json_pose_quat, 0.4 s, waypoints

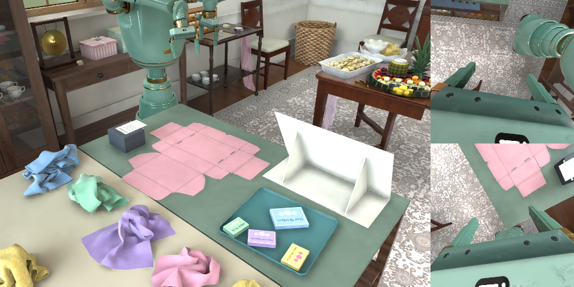R 528 -132 1093, 34 -5 -94, -14 -99 0, 110. L 399 98 1092, -5 -1 -100, -100 0 5, 110. Base. Camera 1925 -1099 1625, -66 54 -52, 63 78 1
{"right": {"position": [0.528, -0.132, 1.093], "rotation": [0.014, 0.982, -0.071, 0.175], "gripper": 0.110}, "left": {"position": [0.399, 0.098, 1.092], "rotation": [0.019, 0.708, -0.706, -0.014], "gripper": 0.110}, "base": [0.000, 0.000, 0.000]}

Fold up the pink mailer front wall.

{"right": {"position": [0.528, -0.131, 1.093], "rotation": [0.015, 0.982, -0.071, 0.175]}, "left": {"position": [0.400, 0.098, 1.092], "rotation": [0.019, 0.707, -0.706, -0.014]}, "base": [0.022, 0.043, -0.083]}
